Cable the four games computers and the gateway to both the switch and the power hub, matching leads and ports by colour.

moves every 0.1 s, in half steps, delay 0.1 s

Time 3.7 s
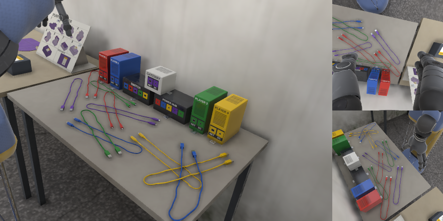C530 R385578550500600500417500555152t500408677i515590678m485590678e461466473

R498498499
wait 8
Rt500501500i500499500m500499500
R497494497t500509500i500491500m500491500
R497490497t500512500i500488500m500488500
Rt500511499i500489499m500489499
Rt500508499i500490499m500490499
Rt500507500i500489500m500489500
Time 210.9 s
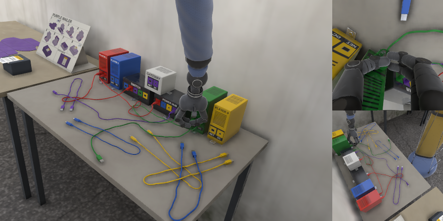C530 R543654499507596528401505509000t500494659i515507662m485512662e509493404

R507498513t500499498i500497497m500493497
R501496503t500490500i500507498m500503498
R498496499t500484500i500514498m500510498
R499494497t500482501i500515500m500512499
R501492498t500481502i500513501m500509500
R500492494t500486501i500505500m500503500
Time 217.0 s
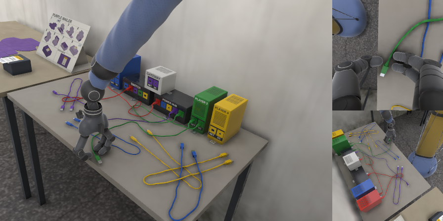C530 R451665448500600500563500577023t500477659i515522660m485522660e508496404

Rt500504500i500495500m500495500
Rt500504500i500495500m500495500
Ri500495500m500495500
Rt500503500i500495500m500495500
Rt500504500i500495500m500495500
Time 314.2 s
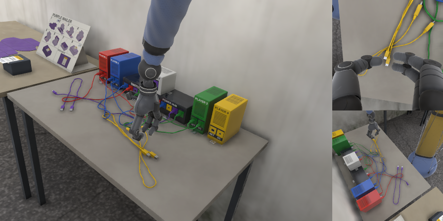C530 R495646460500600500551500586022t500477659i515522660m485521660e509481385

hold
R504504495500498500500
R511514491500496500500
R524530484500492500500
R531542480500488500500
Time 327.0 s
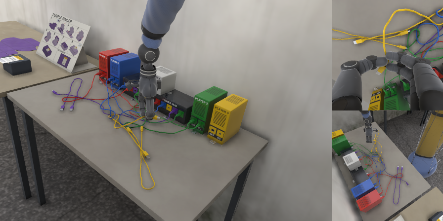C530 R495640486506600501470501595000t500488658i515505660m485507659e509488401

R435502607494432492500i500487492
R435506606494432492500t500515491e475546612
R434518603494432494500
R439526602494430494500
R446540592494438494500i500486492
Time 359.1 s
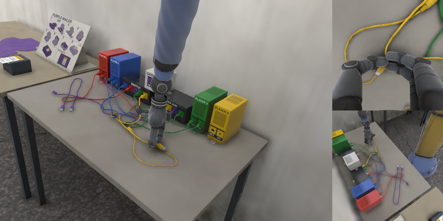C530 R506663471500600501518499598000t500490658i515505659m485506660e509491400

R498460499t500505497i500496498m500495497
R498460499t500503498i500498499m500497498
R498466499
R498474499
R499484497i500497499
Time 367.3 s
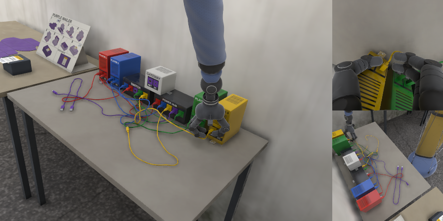C530 R562655483518596521403514518023t500477659i515522660m485522660e509490399

R490488491i500505503
R483476482497500503500
R474462475494498505500i500503502
R456452472491494508500i500498499
R436452471487490508500i500496498
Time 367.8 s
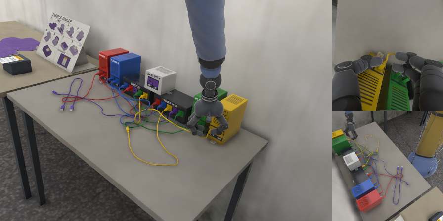C530 R558650480516597518402512517025t500477659i515527663m485522660e509487395

R412460485485480508500i500495497e501492484
R396468499486472506500
R381480513488464505500
R375488517489462503500
R374494521491460503500
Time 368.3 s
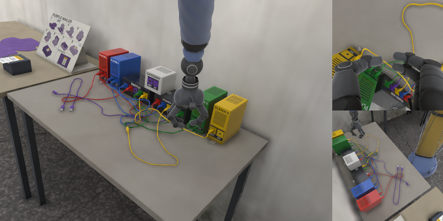C530 R533642479508599510401509493023t500477659i515522660m485522660e509482390

R373496523491460503500
R373498523491460503500
R371500523491458503500
R374506521492460506500
R376510522494460506500
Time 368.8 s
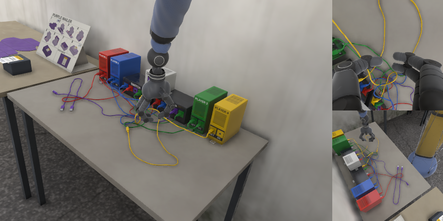C530 R500642485504600504410505458023t500477659i515522660m485522660e509486396

R390514518494464505500
R405514514494470505500
R432512510495478503500
R458508506497486501500
R479502502499494502500e498506518
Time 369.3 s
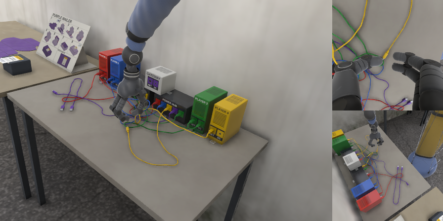C530 R477646489500600500424500435023t500477659i515522660m485522660e508494407

hold
hold
hold
hold
R501508496
R506522495500502500500
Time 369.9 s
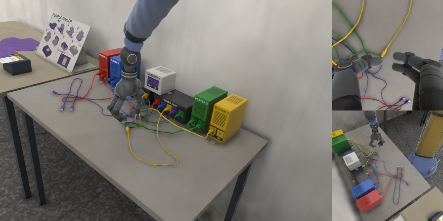C530 R475647490500600500425500434023t500477659i515522660m485522660e508494409

R511542493500506500500
R513556492501508498500
R512562489501506498500
R507556492503504499500
R503542497
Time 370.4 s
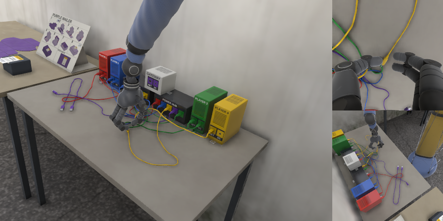C530 R478659488500600499422499437023t500477659i515522660m485522660e507499413

R499532496
R499518497e496508520
R497510497500500500500e497504518
R500504500i500501502e498506508
Ri500502502e499506504
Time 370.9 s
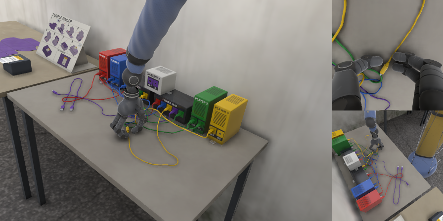C530 R478666488500600500422500438022t500477658i515521658m485522660e506502416

Rt500502499i500499501m500498499
Rt500505498i500497501m500496499
Ri500496500m500495498
Rm500496499
Rt500496502i500502503m500503501
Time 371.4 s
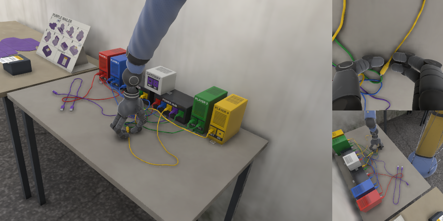C530 R478667488500600500422500438016t500481657i515520657m485519659e506502417

Ri500503504m500504502
Ri500503505
Rt500503501i500500503m500497501
R498502499t500505501i500498503
R499500502i500502502m500496500
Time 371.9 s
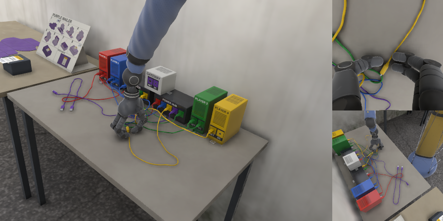C530 R479666488500600500422500438019t500478658i515520658m485520660e506502417

Rt500504500m500495500
Rt500503500m500495500
Rt500503500i500502502
Rt500503500m500495500
Rt500503500m500495500
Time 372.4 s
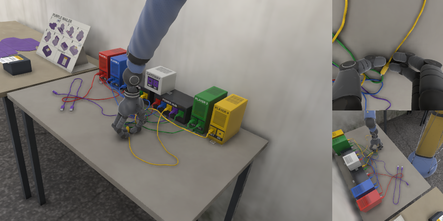C530 R479666488500600500422500438010t500485658i515521658m485513660e506502417

Rt500503500m500501500
Rt500503500
Rt500503500
Rt500503500
Rt500503500i500502502
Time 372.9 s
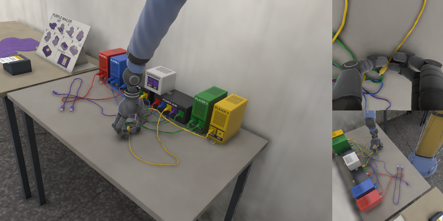C530 R479666488500600500422500438005t500489658i515521658m485513660e506502417

R496498499t500503500
R496492499t500503500
R496486499t500503500
R497478497t500501500
R497468497t500501498i500498499m500497499
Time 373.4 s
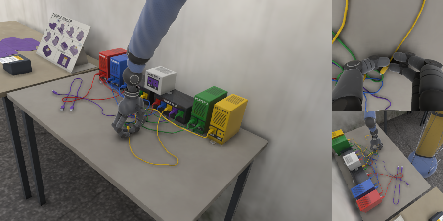C530 R479665489500600500422500438002t500494659i515522660m485513660e506502416

R499462497i500497499
R498460499
R498462499
R498468499
R499478497
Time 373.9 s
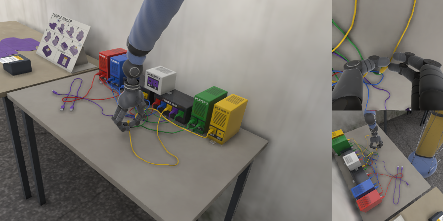C530 R479657488500600500422500438001t500493658i515520659m485512659e507498412

R498486499
hold
hold
hold
R509492492500504500500
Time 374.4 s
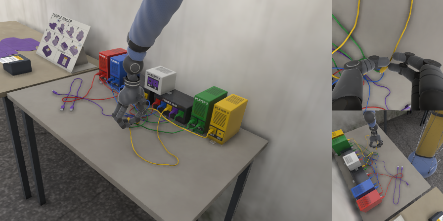C530 R479654489500600500422500438000t500493658i515520659m485512659e508496411

R523484488500508500500
R544472480500514500500
R562464475500520500500
R582460467497528501500
R594464462497532501500
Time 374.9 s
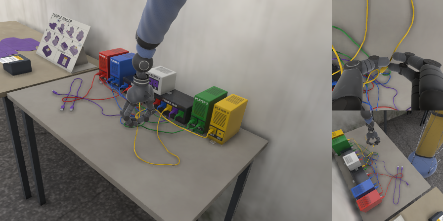C530 R489649484500600500415500448000t500493658i515520659m485512659e509492405

R602472461497532501500
R605482460498532499500
R607490458498532499500
R607494458498532499500
R607498458498532499500
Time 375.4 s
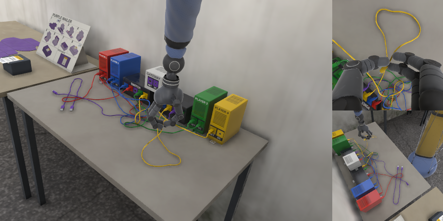C530 R517644474498600498403498475001t500493658i515520659m485512659e509485395

R607502460499532497500
R606506458499532497500
R603512459498532499500
R596518469498528499500
R582524480499524497500
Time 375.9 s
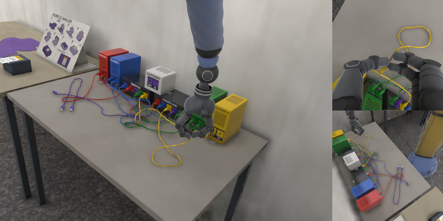C530 R544647464497600497400497503001t500493658i515520659m485512659e509484394

R559526493499516497500
R541524502501508498500
R521518507
R509510505
R501502504501500498500
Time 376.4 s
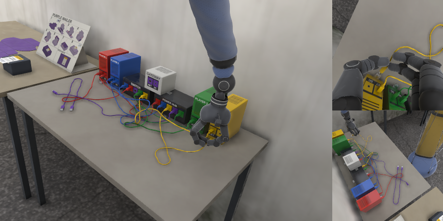C530 R557653463496600497401497513001t500493658i515520659m485512659e509490401

hold
hold
hold
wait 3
R505496506500502500500
R512496516
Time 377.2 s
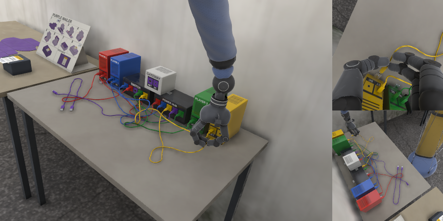C530 R558654464497600497401498513001t500493658i515520659m485512659e509491402

R524498531500502500500
R534498540498502499500
R532500539498502499500
R526498531e487536555
R517498520501502498500
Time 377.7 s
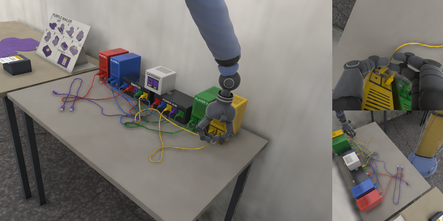C530 R565655473496600496401497515001t500493658i515520659m485512659e508498410

R510496516
R504500508
R505500506503500497500
R503500503506500494500
R503498503509500490500
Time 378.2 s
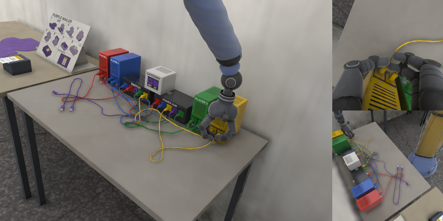C530 R568655476498600497401498516001t500493658i515520659m485512659e507500414

R503496503511500491500
R501494503511500493500
hold
R499494502
hold
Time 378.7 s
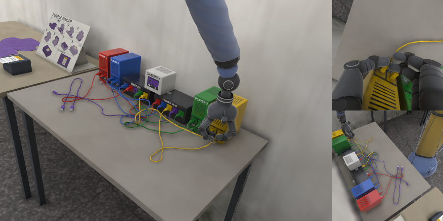C530 R568655477504600504401503516001t500493658i515520659m485513660e508497409

R499496502
hold
R500496500506500495500
R500496500509500490500
R501496498515500486500
